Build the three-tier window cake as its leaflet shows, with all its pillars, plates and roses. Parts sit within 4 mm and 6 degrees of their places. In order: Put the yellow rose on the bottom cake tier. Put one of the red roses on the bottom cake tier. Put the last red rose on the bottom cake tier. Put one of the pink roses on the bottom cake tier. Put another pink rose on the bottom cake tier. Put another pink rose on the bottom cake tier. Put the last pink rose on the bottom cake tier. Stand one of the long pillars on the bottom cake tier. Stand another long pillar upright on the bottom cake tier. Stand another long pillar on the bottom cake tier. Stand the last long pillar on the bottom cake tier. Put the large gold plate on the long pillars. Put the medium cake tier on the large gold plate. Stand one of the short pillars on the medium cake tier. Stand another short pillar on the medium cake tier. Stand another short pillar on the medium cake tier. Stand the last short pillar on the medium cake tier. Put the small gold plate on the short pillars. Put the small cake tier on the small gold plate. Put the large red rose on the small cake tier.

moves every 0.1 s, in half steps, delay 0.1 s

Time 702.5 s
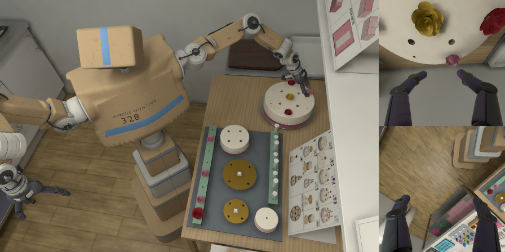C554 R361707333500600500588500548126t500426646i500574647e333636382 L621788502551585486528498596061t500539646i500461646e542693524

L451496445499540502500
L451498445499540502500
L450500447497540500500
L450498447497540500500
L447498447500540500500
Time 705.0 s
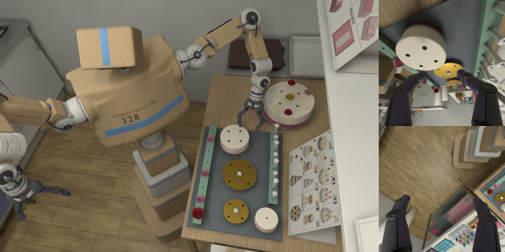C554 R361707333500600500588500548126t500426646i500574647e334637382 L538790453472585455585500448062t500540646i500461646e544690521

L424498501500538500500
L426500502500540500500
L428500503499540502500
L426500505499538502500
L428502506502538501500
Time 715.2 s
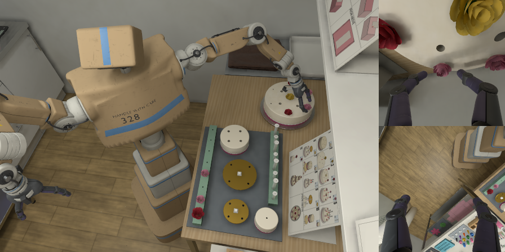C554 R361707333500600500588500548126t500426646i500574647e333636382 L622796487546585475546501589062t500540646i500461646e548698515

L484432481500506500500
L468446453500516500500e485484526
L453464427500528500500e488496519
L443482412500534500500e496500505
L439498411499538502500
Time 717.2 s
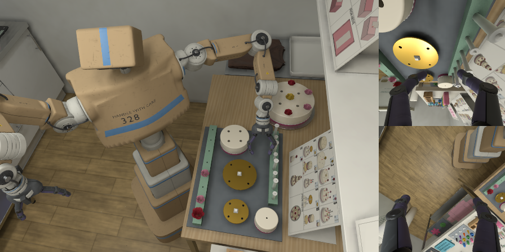C554 R361707333500600500588500548126t500426646i500574647e333636382 L546793416492585448599500485062t500540646i500461646e553705500

L394508471499538502500e509518452
L395508476500538500500
L396506479500538500500
L392508484500538500500
L392508487500538500500
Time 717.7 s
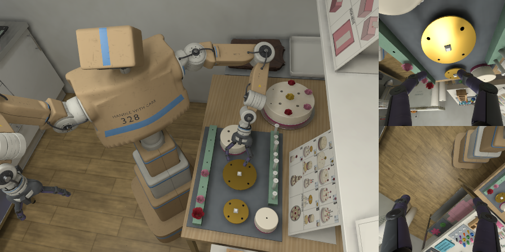C554 R361707333500600500588500548126t500426646i500574647e333636382 L517796409474585454587500451062t500540646i500461646e555712487

L392508491499538502500
L393510492499538502500
L398516493500532500500e487530428
L408524496500524500500e482532431
L441530498500514500500
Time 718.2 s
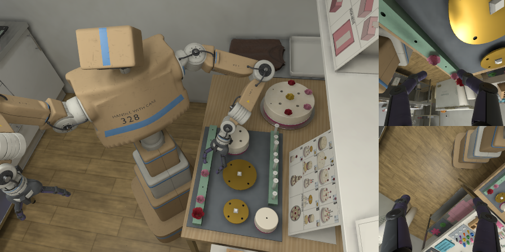C554 R361707332500600500588500548126t500426646i500574647e333636382 L489800406461585464568500427062t500540646i500461646e552720469

L470530500
L489518502
hold
hold
hold
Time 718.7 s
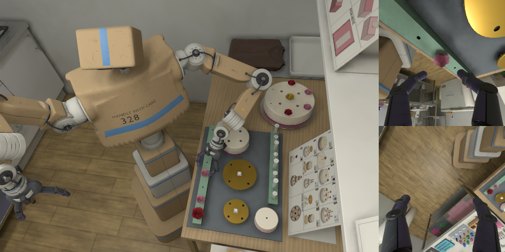C554 R361707333500600500588500548126t500426646i500574647e333636382 L485805406460585465566500425062t500540646i500461646e550724467

hold
hold
L502498504
hold
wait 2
L499514502t500495500i500505500
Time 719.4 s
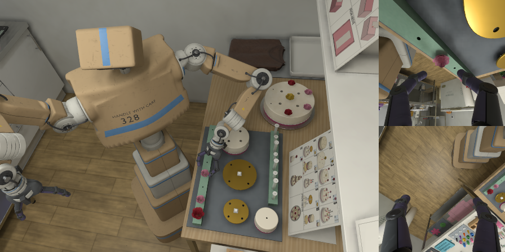C554 R361707333500600500588500548126t500426646i500574647e333636382 L486805407460585465566500425062t500540646i500461646e550724467

L499530502
L500536503t500495500i500505500
L499532504t500495500i500505500
L499518504t500495500i500505500
Lt500495500i500505500
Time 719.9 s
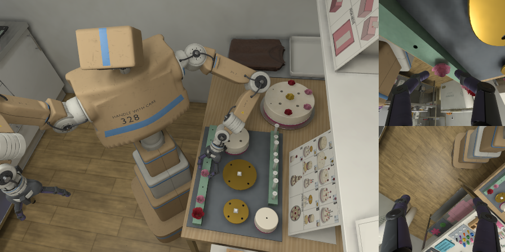C554 R361707333500600500588500548126t500426646i500574647e333636382 L485813407460585465566501425048t500533646i500468646e548728467

Lt500495500i500505500
Lt500495500i500505500
Lt500495500i500505500
Lt500499500i500501500
Lt500496498i500507498
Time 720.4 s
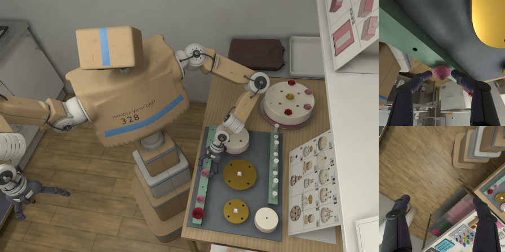C554 R361707333500600500588500548126t500426646i500574647e333636382 L485813407460585465566500425038t500527646i500473647e548728467

Lt500491497i500513496
Lt500489497i500517495
hold
Lt500489497
L499494502
L499476502
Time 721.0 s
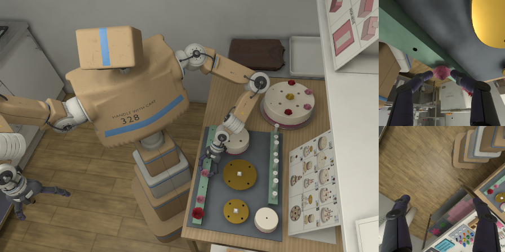C554 R361707333500600500588500548126t500426646i500574647e333636382 L485813407460585465566500425035t500526646i500474646e548728467

L502454501
L505434504500498500500
L510422510500494500500
L529424524500482500500
L550432540500470500500
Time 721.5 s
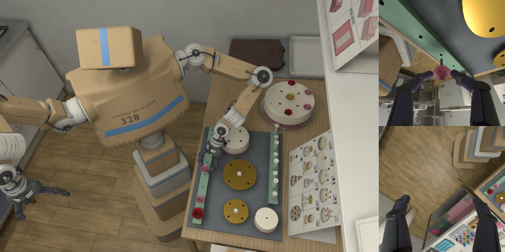C554 R361707332500600500588500548126t500426646i500574647e333636382 L487798408462585463569500428035t500525646i500474646e553719472

L566450552500464500500
L572470554502462501500
L577484558502462501500
L575492559500462500500
L576496562500462500500
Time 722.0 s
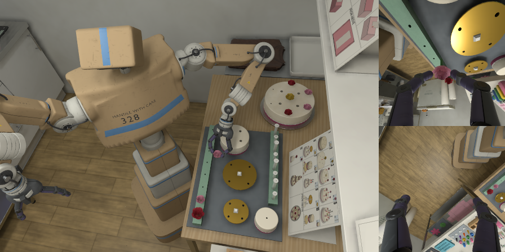C554 R361707333500600500588500548126t500426646i500574647e333636382 L506789422476585453589500455035t500525646i500474646e553707499

L575496564500462500500
L572494564500462500500
L567494563498462499500
L568496566498460499500e462458567
L567496568500462500500
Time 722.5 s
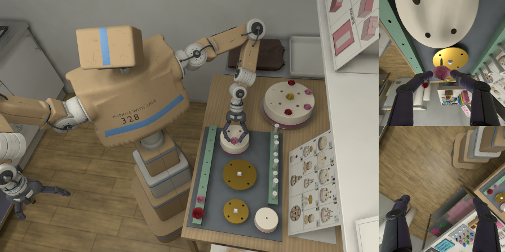C554 R361707333500600500588500548126t500426646i500574647e333636382 L527788439494585448599500489035t500525646i500474646e545694520

L565494569500462500500
L561494571500462500500
L560494573500460500500
L559496572501462498500
L557494573500462497500
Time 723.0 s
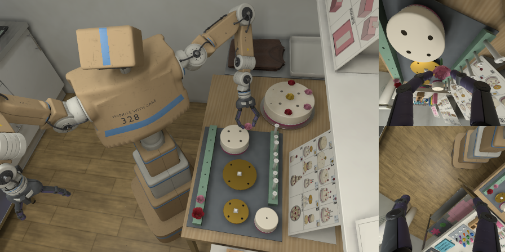C554 R361707333500600500588500548126t500426646i500574647e334636382 L547787460515585450596501529035t500525646i500474646e534684531

L555494574498462499500e464482528
L554494578500460500500
L551494579501462498500
L550494580501462498500
L547494580500462500500
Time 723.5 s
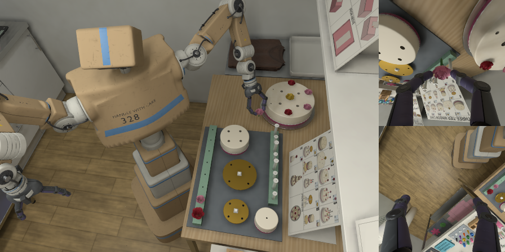C554 R361707333500600500588500548126t500426646i500574647e334636381 L560786479531585457582500558035t500525646i500474646e526679537

L546494582500462500500
L544494581501462498500e476496515
L543494585501462498500
L541494586501462498500
L539496584501462498500
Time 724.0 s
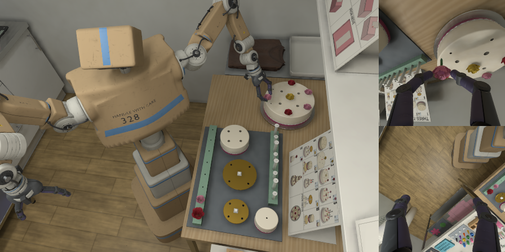C554 R361707333500600500588500548126t500426646i500574647e334637381 L573785501544585470556500583035t500525646i500474646e520677540

L541498586500462500500
L539504584500466500500
L534512578501474498500
L523520552501486498500
L511526526
